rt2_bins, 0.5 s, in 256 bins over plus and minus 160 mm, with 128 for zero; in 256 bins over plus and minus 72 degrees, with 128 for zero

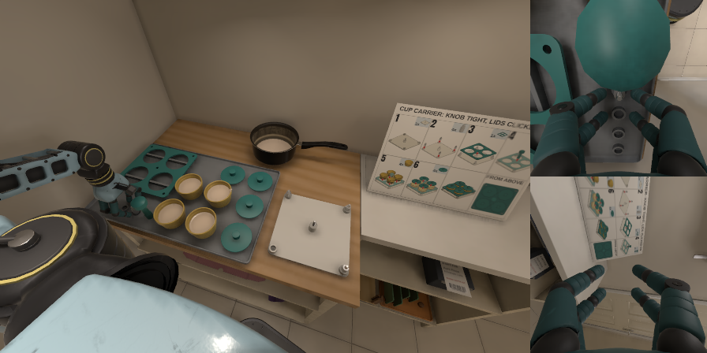R 471 -374 630, 98 8 -20, 20 2 98, 36, tips 19 -26 131, 19 26 131, -19 26 131, -19 -26 131. L 195 605 454, 0 0 -100, -97 -25 0, 30, tips 19 23 131, 19 -23 131, -19 -23 131, -19 23 131. Base. Head 32 49. Camera 117 42 1011, 56 34 -75, 52 -85 0

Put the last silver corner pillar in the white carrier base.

0 128 128 128 128 128 128 174 128 128 128 128 128 128 128 128 128 128 128 128 128 128 127 128 128 128 215 128 122 128 128 135 128 128 133 127 128 123 128 128 128 128 128 128
